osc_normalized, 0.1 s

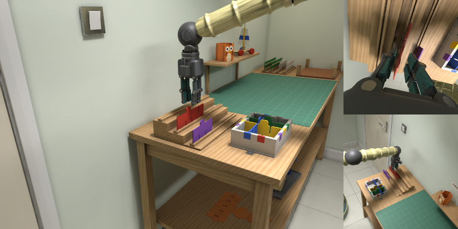R 844 141 145, -1 -1 -100, -80 -60 1, 30. Camera -50 469 441, 90 -25 -35, -28 -96 -3

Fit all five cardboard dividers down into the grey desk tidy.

[0.000, 0.003, -0.073, 0.000, 0.000, 0.000, 0.64]
